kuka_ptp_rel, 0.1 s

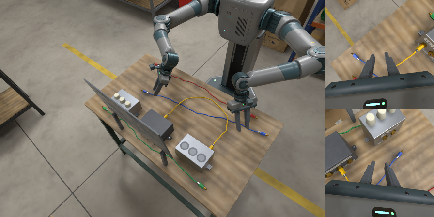R joints 95 14 -92 70 -112 95 98, 798 -134 109, 32 -30 -90, -69 -72 0, 34. L joints 107 45 -109 92 -103 88 105, 710 400 110, 23 36 -90, 85 -53 1, 34. Torso joints 647. Base. Camera 1300 515 1041, -37 -46 -81, -66 74 -11

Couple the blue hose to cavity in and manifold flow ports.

R: PTP_REL {A1 0.03, A2 0.63, A3 0.06, A4 0.35, A5 0.25, A6 1.23, A7 2.44}
L: PTP_REL {A1 0.15, A2 0.51, A3 0.03, A4 0.76, A5 0.67, A6 1.76, A7 3.80}
